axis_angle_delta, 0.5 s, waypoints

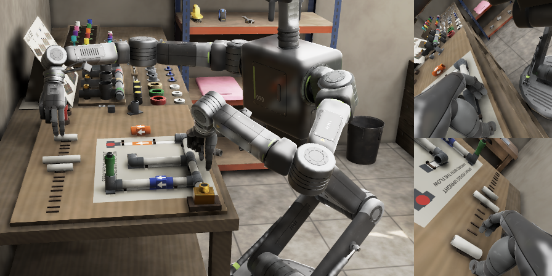R 625 -365 918, 0 1 -100, 45 89 1, 54, tips 15 12 124, 23 81 126, 6 82 125, -10 41 66, -21 39 60. L 350 38 897, 0 0 -100, 43 90 0, 52, tips 14 -13 124, 24 -81 126, 6 -80 125, -10 -40 66, -22 -39 59. Base. Camera 1194 1227 1571, -54 -75 -38, -82 57 2

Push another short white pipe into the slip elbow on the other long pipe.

right position: 0.4 -0.7 -0.4; rotation: -0.98 -0.17 -0.01 0.3; gripper: 5.5; thumb: 0.0 0.0 0.0; index: 0.1 0.0 0.0; middle: 0.0 0.0 0.1; ring: 0.0 0.0 0.0; little: 0.0 0.0 0.0
left position: 0.0 0.0 0.0; rotation: -0.90 0.42 0.07 0.1; gripper: 5.2; thumb: -0.1 0.1 0.1; middle: -0.1 0.0 0.0; ring: 0.0 -0.1 -0.1; little: 0.0 0.0 0.0
base: 0.0 0.0 0.0
